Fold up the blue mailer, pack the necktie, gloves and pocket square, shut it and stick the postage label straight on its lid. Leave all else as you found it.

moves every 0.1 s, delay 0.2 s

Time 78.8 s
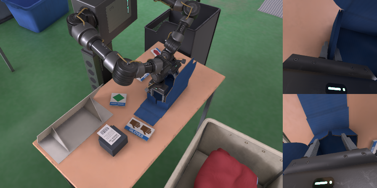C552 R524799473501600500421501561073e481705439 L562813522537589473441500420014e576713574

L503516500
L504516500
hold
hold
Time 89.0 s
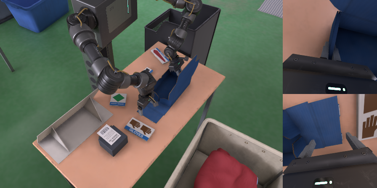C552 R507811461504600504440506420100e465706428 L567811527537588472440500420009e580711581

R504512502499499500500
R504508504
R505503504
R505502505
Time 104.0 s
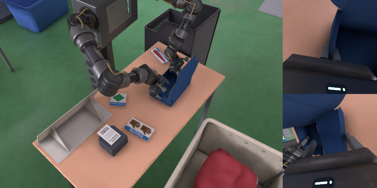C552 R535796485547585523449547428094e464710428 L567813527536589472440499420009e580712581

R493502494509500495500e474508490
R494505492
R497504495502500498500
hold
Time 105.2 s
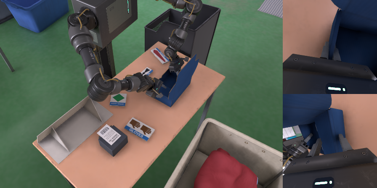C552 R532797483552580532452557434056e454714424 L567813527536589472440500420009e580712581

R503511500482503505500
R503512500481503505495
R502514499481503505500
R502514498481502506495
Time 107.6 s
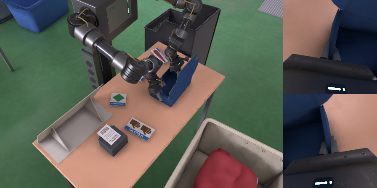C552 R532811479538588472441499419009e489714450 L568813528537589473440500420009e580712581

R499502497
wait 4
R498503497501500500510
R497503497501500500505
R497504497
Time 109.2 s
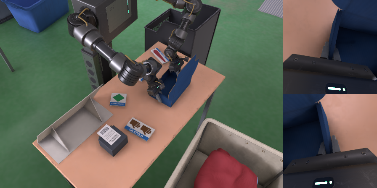C552 R531813479536590474441501419014e487716448 L567813527536589472440500420009e580712581

R500515495
hold
hold
R501508495
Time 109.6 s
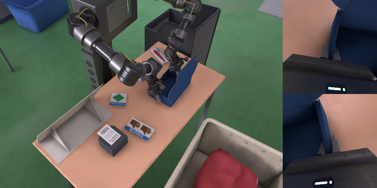C552 R531814479534591476441501419014e487716447 L567813527537589472440500420009e580712581

R502502496495500495506
R503497497
R503494499
R503494500
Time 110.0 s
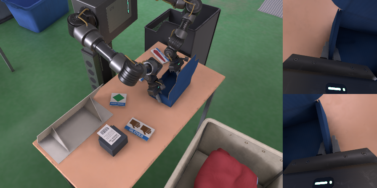C552 R531813479535590474441500419020e488715448 L567813527537589472440500420009e580712581

R503495501
hold
hold
hold
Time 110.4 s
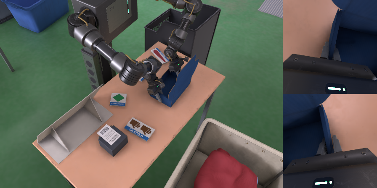C552 R532811479538588473441500419020e488715448 L567813527536589472440500420009e580712581

hold
hold
R500501500
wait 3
L501501499499499499511
L500499499
L500497499
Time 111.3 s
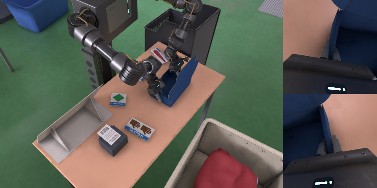C552 R532811479538588472441500419020e488715449 L567813527537589473440500420009e580712581

R499500500 L499496499
hold
hold
hold
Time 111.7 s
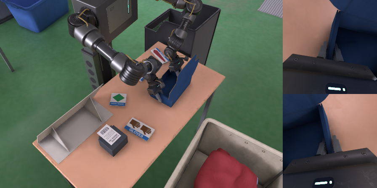C552 R532811479538588472441500419020e488715449 L567812527537589472441500420020e580712581

hold
hold
R500500500
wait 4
L500499502
hold
R500500500 L500499501
hold
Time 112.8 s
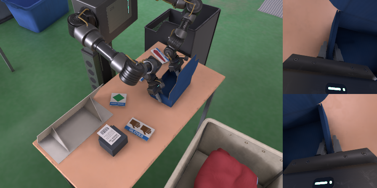C552 R531811479538588472441500419020e488715449 L567811528537588472441500420020e580712581

hold
R500499500500500500525 L500499500500500500525
R500498500 L500498500e500495497
R500494500 L500495500
R499491500 L499491500
R498487501 L498487501
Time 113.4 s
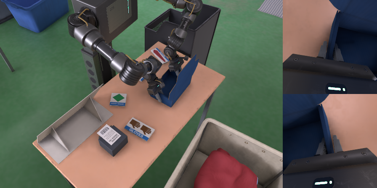C552 R532811479538588472441500419030e488715449 L567811528537588472441500420024e580711581

R497483503 L496482503
R494472505e507478501 L494472505
R492462506e510468504 L492462506
R490457507e514456508 L491457507
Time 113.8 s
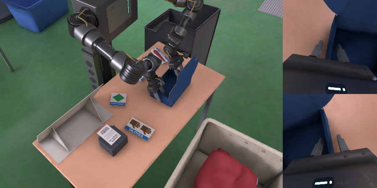C552 R531806479538588472441500419045e489712448 L567806528537588472441500420045e580707580

R489458508e515449514 L490458507
R491467506e513452515 L491467506
R493478504e509467512 L493478505
R496489502 L497490503
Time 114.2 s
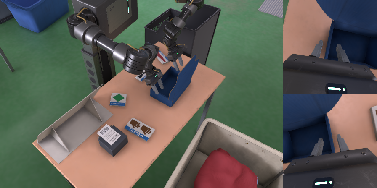C552 R527790482539588472441500419045e494695451 L563790531537588472440499420045e581694578

hold
hold
L500500500
hold
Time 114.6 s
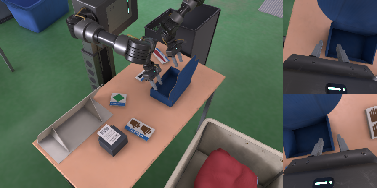C552 R525784483538588472441500419045e496686454 L561784532537588472441499420045e580689576

hold
hold
hold
R500500501
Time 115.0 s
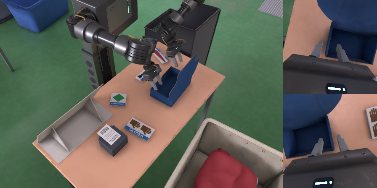C552 R525784483538588472441500419045e496686454 L561784532537588472441500420045e580689576

R499499501
hold
hold
hold
R500498499e499498499 L500498500e500497499
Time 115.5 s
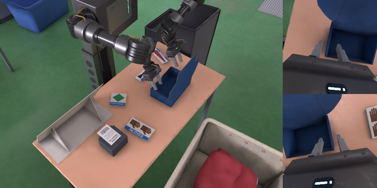C552 R525784483538588472441500419045e496686454 L561784532537588472441500420045e580689576

R500491500e499491499 L500491500e500491499
R500483500e499483499 L499482500e500483500
R500477501e500478500 L499477500e500478500
R500478501e500479500 L499479500e500479500
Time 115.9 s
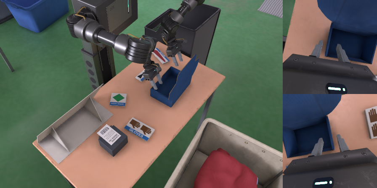C552 R525781483538588472441500419045e496685454 L561781532537588472441500420045e580687576

R500484500e500484500 L500484500e500484500
hold
hold
R500500500
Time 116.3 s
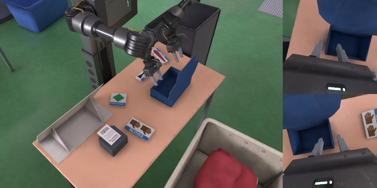C552 R525774483538588472441500419045e496676454 L561774532538588472441500420045e580679576

hold
hold
R499500499500500500540 L499500502501500500540
R496502492502500502540 L496503508502502502540
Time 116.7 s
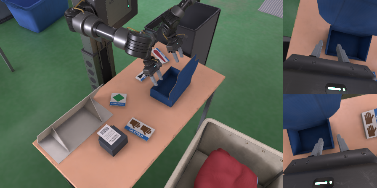C552 R525774483538588472441500419045e496676454 L561774532537588472441500420045e580679576

R490506481503500504540 L491508517503504504540
R482512466505499507540 L483516531505507506527
R476516455507499509538 L478521542508510508500
R472517448508499510500e440506448 L474522549510511510500
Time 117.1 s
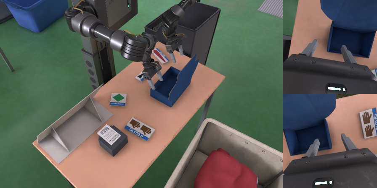C552 R522776476533591476441500419086e488678444 L558777539532591474436500423091e582681581

R471518446508499511500 L473521551510511510500
R471518447508498511500 L473520553510511510500
R471518447508498512500 L474518555510511509500e506516530
R472517446508498511500 L474515555511512509500
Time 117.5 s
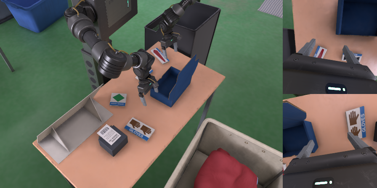C552 R512783457521597485442500418110e470680429 L548785557518597482426501432090e585688591

R472518447508499511500e464513486 L474514553511511508500
R475524454507499510500 L477519545510509507500
R480529465505499508500 L483525534508507505500
R489530480 L491528520504504503500e496531522
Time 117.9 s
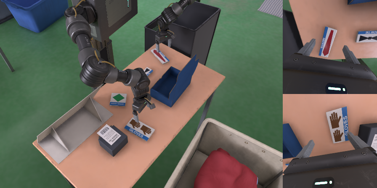C552 R499792433504600498444501417110e450686420 L536792580503600496416500446090e587697604

R497525493 L498525508e495529522
R501515500 L501515502e495519515
R500505501 L500505500500500500500
hold
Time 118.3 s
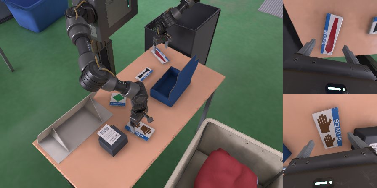C552 R496802428500600500445500417110e450692420 L534802586500600500414500449090e585708612

hold
hold
hold
hold
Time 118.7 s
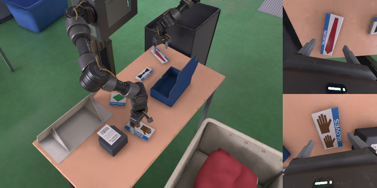C552 R496802428500600500445500417110e450692420 L534802585500600500414500450090e585708612

R501499501
hold
R501500500
hold
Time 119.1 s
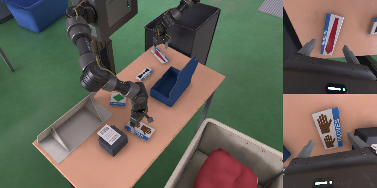C552 R496802428500600500445500417110e450692420 L534802586500600500414500450090e585708612

hold
hold
L500510501
L499520501
L499527501
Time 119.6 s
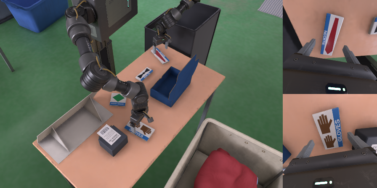C552 R496802428500600500445500417110e451692420 L534802585500600500414500450090e585709613

L500528501
L500523501
L500515500
L500508499
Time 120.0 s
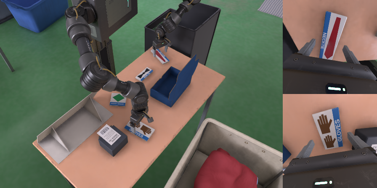C552 R496802428500600500445500417110e451692420 L534813586500600500414500449090e582717617

hold
hold
L499499500500499500464
hold
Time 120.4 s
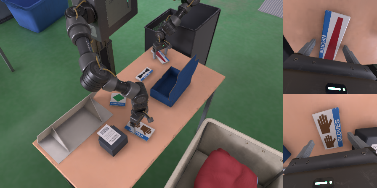C552 R496802428500600500445500417110e451692420 L534816586500600500414500450090e581719617

L500500500500500500500
hold
hold
hold
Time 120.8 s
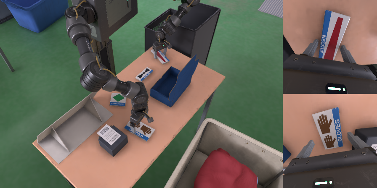C552 R496802428500600500445500417110e451692420 L534816586500600500414500449066e581719617

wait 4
L500499500
L500494500
L499486500
L499475500
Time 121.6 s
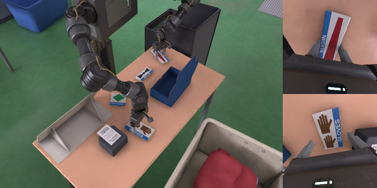C552 R496802428500600500445500417110e451692420 L534816586500600500414500449057e581719617

L500468500
L500470500
L500477500e506481489
L500488500e504488492
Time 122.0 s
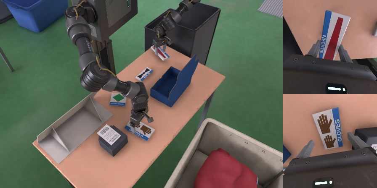C552 R496802428500600500445500417110e451692420 L534804586500600500414500449057e584711614

hold
hold
L500500501
hold
R499505500
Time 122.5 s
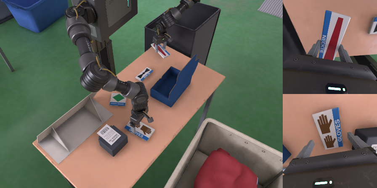C552 R496802428500600500445500417110e451692420 L534801586500600500414500449057e585708612

R498514500
R498523501500499500500
R499528501e502525505
R499526500e501526505
R499520500
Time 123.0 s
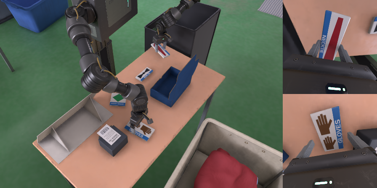C552 R496809428500600500445500416110e452698422 L534801586500600500414500449057e585708612

R500511500
hold
R500501500500500500500
R500500500500500500469
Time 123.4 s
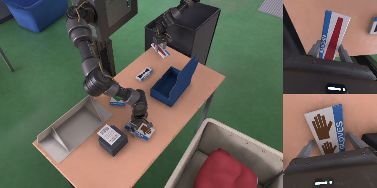C552 R496816428500600500445500416110e452703423 L534801586500600500414500449057e585708612

hold
hold
hold
hold
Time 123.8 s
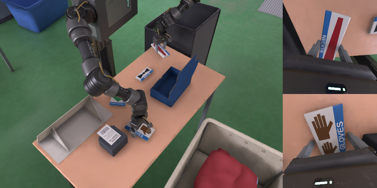C552 R496816428500600500445500416102e452704423 L534801586500600500414500449057e585708612

hold
hold
hold
hold
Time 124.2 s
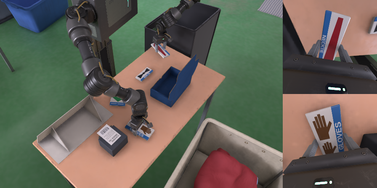C552 R496816428500600500445500416080e452704423 L534801586500600500414500449057e585708612

hold
R500499500
R500494500
R500486500
R500475500
R500468501
R500469500
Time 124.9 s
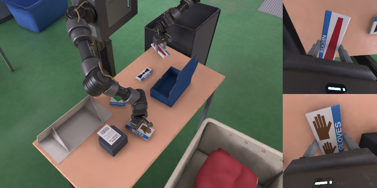C552 R496813428500600500445500416080e451702422 L534801586500600500414500449057e585708612

R499477500
R499488500
R500495500
hold
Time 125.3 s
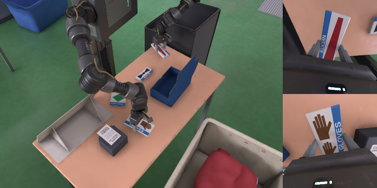C552 R496801428500600500445500416080e448694420 L534801586500600500414500449057e585708612

hold
R500500500
hold
hold
R499501499
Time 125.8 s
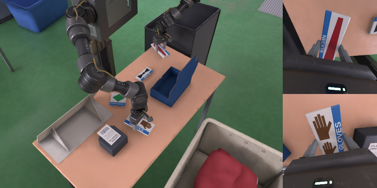C552 R496801428500600500445500416080e448694420 L534801586500600500414500449057e585708612

hold
hold
hold
R498496510500496500500
R496493521500490500500
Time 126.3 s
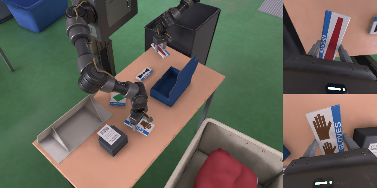C552 R496801428500600500445500416080e448694420 L534801586500600500414500449057e585708612

R495487538500483500500
R495483549500478500500
R502483555500474500500e521489506
R511485552500473500500e533491512
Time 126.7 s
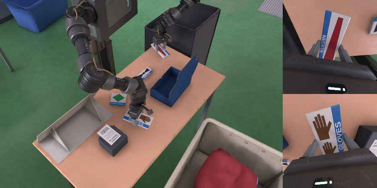C552 R494798439500600500460500408080e448692420 L534801586500600500414500449057e585708612

R525488550501473501500e545493519
R535491546501474501500e550495525
R542492543500474500500
R545493543500473500500
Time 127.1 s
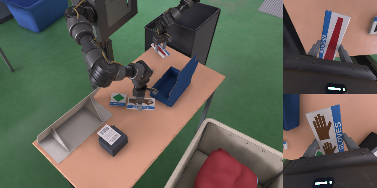C552 R500792460500600500497500400080e460689424 L534801586500600500414500449057e585708612

R545493543500474500500
R545493543500474500500
R546493542500474500500
R546493542501473499500
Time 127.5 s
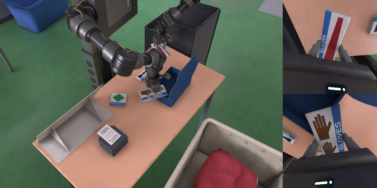C552 R519789477500600500534500406080e481687438 L534801586500600500414500449057e585708612

R546493542501474499500e537491548
R545494541500474499500e535491552
R538504535500478500500e529502549
R529517528500483500500
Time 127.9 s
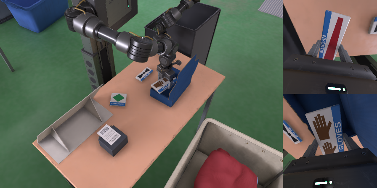C552 R538787495500600501567501426080e498685456 L534801586500600500414500449057e585708612

R516538516500490499500
R506552505
R500557499e498548514
R499550498e496545512
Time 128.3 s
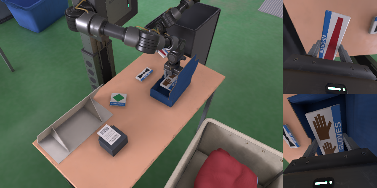C552 R548796505500600500581501441080e507690474 L534801586500600500414500449057e585708612

R498534499e496531508
R499518499500501500522e496516504
R499506499
hold
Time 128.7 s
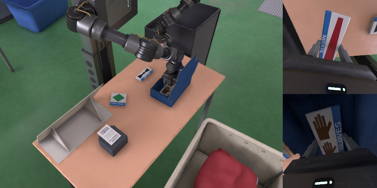C552 R548814505500600501581501441080e505708480 L534801586500600500414500449057e585708612

hold
hold
R500500500
hold
